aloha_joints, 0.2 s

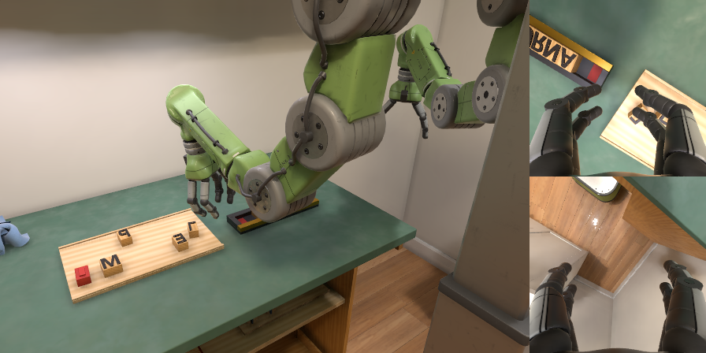R joints 31 -14 70 60 114 155 48, 433 -405 171, 0 1 -100, 82 57 0, 126, tips 18 -74 147, 18 74 147, -18 74 147, -18 -74 147. L joints 7 5 22 85 117 163 42, 471 204 81, -10 -18 -98, -49 87 -11, 47, tips 18 31 147, 18 -31 147, -18 -31 147, -18 31 146. Torso joints 767. Base. Camera -263 550 552, 75 -50 -44, -55 -83 0
[0.127, 0.079, 0.377, 1.487, 2.046, 2.853, 0.739, 0.37, 0.018, 0.031, 0.147, 0.018, -0.031, 0.147, -0.018, -0.031, 0.147, -0.018, 0.031, 0.146, 0.536, -0.251, 1.215, 1.052, 1.988, 2.713, 0.840, 1.00, 0.018, -0.074, 0.147, 0.018, 0.074, 0.147, -0.018, 0.074, 0.147, -0.018, -0.074, 0.147, 0.767, 0.000, 0.000, 0.000]

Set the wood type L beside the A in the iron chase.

[0.236, 0.164, 0.317, 1.421, 2.121, 2.887, 1.023, 0.37, 0.018, 0.032, 0.147, 0.018, -0.031, 0.147, -0.018, -0.032, 0.147, -0.018, 0.031, 0.146, 0.536, -0.251, 1.216, 1.052, 1.987, 2.713, 0.840, 1.00, 0.018, -0.074, 0.147, 0.018, 0.074, 0.147, -0.018, 0.074, 0.147, -0.018, -0.074, 0.147, 0.767, 0.000, 0.000, 0.000]
